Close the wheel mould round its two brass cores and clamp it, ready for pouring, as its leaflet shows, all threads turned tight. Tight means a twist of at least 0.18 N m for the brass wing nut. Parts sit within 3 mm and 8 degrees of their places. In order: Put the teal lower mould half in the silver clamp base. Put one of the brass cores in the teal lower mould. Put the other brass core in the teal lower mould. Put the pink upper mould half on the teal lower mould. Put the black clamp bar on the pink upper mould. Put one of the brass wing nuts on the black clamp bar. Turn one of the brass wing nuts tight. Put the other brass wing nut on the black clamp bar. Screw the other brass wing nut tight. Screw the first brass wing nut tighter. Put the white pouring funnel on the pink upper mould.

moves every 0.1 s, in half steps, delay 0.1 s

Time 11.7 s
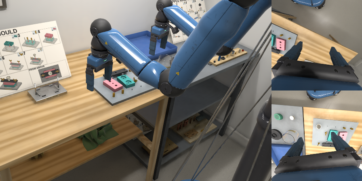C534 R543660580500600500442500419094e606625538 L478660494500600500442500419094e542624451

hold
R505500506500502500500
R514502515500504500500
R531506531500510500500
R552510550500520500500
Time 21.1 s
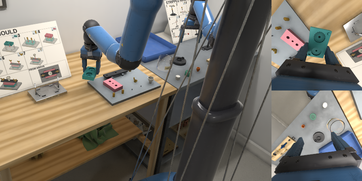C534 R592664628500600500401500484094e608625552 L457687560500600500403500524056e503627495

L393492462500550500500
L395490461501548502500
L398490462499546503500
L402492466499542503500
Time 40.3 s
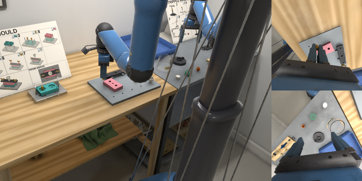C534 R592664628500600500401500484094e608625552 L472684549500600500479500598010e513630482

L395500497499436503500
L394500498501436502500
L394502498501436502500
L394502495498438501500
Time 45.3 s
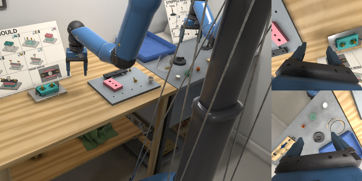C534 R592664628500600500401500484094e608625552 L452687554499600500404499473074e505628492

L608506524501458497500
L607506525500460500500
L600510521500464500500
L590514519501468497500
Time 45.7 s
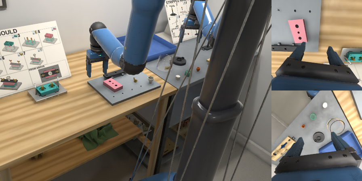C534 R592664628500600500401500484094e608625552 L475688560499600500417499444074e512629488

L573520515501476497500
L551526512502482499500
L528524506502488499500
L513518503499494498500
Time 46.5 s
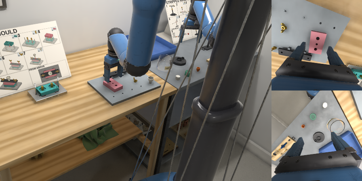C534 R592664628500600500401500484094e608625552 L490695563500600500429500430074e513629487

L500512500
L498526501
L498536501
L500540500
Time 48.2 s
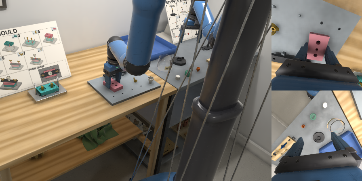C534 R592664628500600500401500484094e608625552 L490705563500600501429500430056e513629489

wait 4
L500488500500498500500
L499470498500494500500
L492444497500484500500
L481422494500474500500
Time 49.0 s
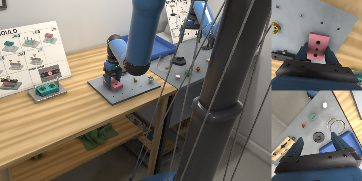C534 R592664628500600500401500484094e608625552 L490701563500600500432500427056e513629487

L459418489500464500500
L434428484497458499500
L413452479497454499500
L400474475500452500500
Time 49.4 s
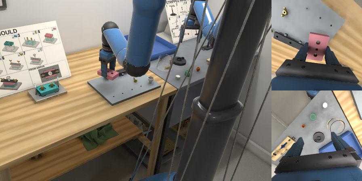C534 R592664628500600500401500484094e608625552 L479684560500600500455500411056e511629488

L394488473500450500500
L394492473498450501500
L394494473499448503500
L394494473499448503500
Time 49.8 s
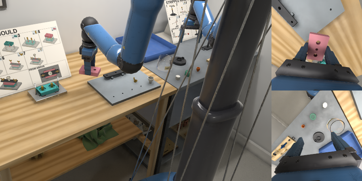C534 R592664628500600500401500484094e608625552 L455682554501600500492500400056e504628492

L394494473499450503500
L394494473500450500500
L394498473500452500500
L397504474499454503500
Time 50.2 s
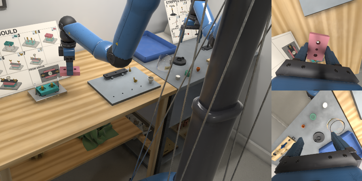C534 R592664628500600500401500484094e608625552 L432681548501600500531500405056e491624497

L410520476499460503500
L425536480501466502500
L451546487501472502500
L477546494501480502500
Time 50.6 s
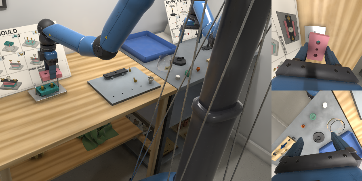C534 R592664628500600500401500484094e608625552 L414687542500600500557500418056e480619500

L493534499499488503500
L498520501500494500500
L500510500500498500500
hold
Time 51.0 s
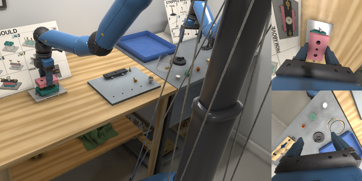C534 R592664628500600500401500484094e608625552 L412694542500600500564500423056e478618501

hold
hold
L502502499
L502506499
L502508499
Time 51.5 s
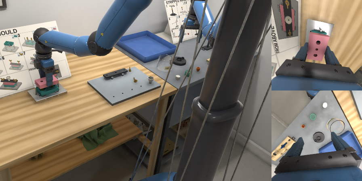C534 R592664628500600500401500484094e608625552 L412694542500600500564500423056e478618501

L500508500
L500510500
L500510500
L500510500
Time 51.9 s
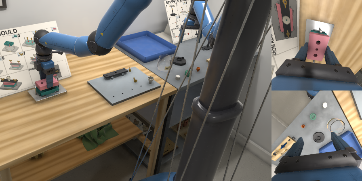C534 R592664628500600500401500484094e608625552 L412697542500600500564500423056e477617501

L500510500
L500508500
L502510499
L500508500
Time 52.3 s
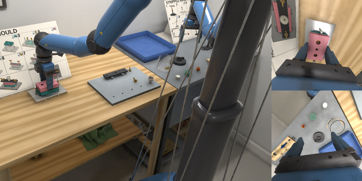C534 R592664628500600500401500484094e608625552 L412699542500600500564500423056e477617502

hold
hold
hold
L502502499500498500510
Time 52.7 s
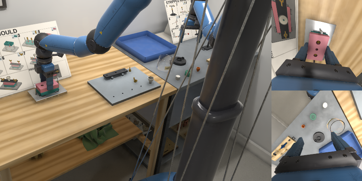C534 R592664628500600500401500484094e608625552 L412700542500600500564500423056e476616502

hold
hold
hold
hold
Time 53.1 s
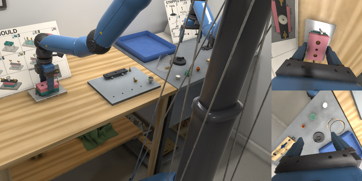C534 R592664628500600500401500484094e608625552 L412700542500600500565500424066e477617502

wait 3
L500486500
L503472501499502498484
L519462511
L539456523
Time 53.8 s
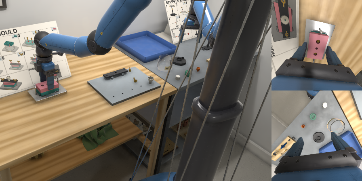C534 R592664628500600500401500484094e608625552 L412696542500600500564500423065e479618501

L566468538
L585484549
L592496554
L593500556
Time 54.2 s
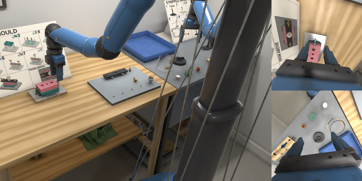C534 R592664628500600500401500484094e608625552 L428690551500600500564500423050e490622501

L592502554502502499500
L592502554
L592500554
L594500553
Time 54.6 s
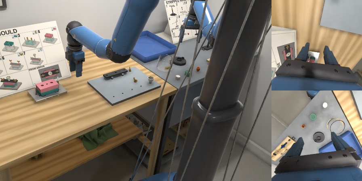C534 R592664628500600500401500484094e608625552 L448690564500600500563500422050e498624502

L594502553500502500500
L592500554
L591500555
L590500553
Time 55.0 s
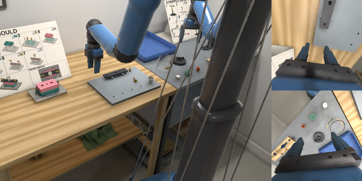C534 R592664628500600500401500484094e608625552 L469691576499600500563500422050e504624505

L586504551501502497500
L577506546
L561510536
L547514526
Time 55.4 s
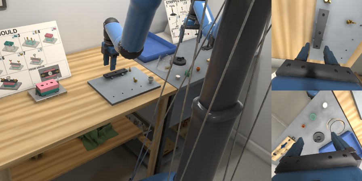C534 R592664628500600500401500484094e608625552 L487692587500600500562500421050e508622511

L529514517
L513512509
hold
L500502500
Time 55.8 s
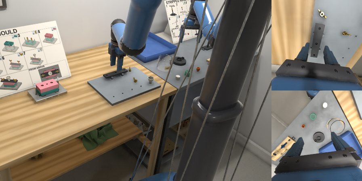C534 R592664628500600500401500484094e608625552 L492695591500600500562500421050e509622514

hold
hold
L500510500
L500522500
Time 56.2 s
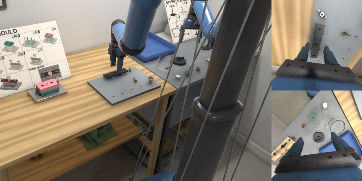C534 R592664628500600500401500484094e608625552 L492695591501600500562500421050e509621514

L498528501499500503500
L498532501
L500526500
L500516500
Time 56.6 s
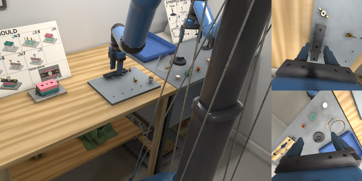C534 R592664628500600500401500484094e608625552 L492702591500600499562500421050e508620516

L500508500
hold
hold
L500498500500500500460
L500498500500500500460
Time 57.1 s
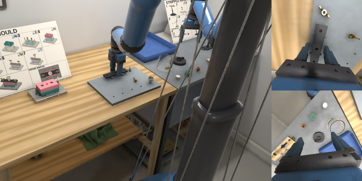C534 R592664628500600500401500484094e608625552 L492704591499600500562500421050e508620517

L500498500502500499460
hold
hold
L500500500500500500462
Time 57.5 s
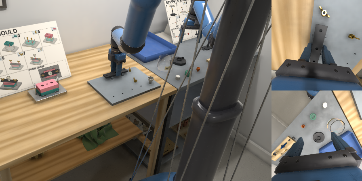C534 R592664628500600500401500484094e608625552 L492703591500600500562500421031e508620516

hold
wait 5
L499488498
L496472496497500499500
L480454488
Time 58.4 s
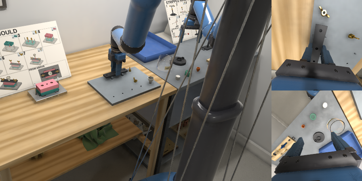C534 R592664628500600500401500484094e608625552 L492702591500600500562500421031e508621515

L461442477
L438450462
L418468449
L409482445
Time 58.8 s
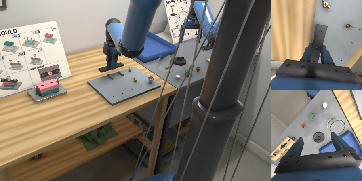C534 R592664628500600500401500484094e608625552 L481691584500600500562500421031e505624508

L408490446
L408494446501498502500
L408494446
L408492446
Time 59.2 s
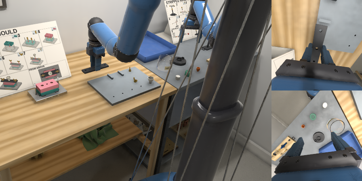C534 R592664628500600500401500484094e608625552 L461689572500600500562500422031e501625502

L408492446498498501500
L408492446
L408494446
L409494445
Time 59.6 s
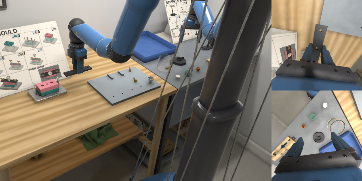C534 R592664628500600500401500484094e608625552 L440687559500600500563500422031e493623501

L410492447
L417494450
L423496454
L436500463
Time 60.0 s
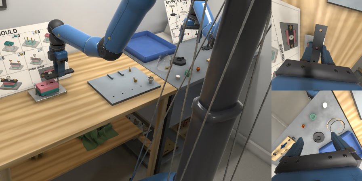C534 R592664628500600500401500484094e608625552 L421686548500600500563500422031e484620500

L452504472
L470508481
L486510489500498500500
L495504498
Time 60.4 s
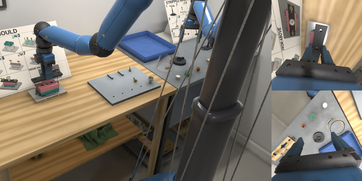C534 R592664628500600500401500484094e608625552 L412688542500600500563500423031e479618500

L500500500
hold
hold
hold
L500502500
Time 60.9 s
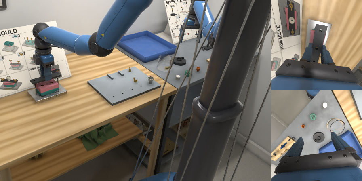C534 R592664628500600500401500484094e608625552 L412688542500600500564500423031e479618500

L500506500
L500508500
L500508500501500502500
L500508500
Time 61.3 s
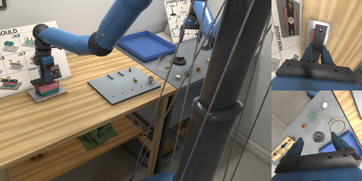C534 R592664628500600500401500484094e608625552 L412690542500600500564500423031e479618500

L502510499
L500510500
L500510500
L500510500
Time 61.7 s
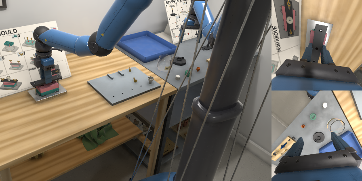C534 R592664628500600500401500484094e608625552 L412693542500600500564500423031e478618501

L500508500
L499508498
L499510498
L500510500
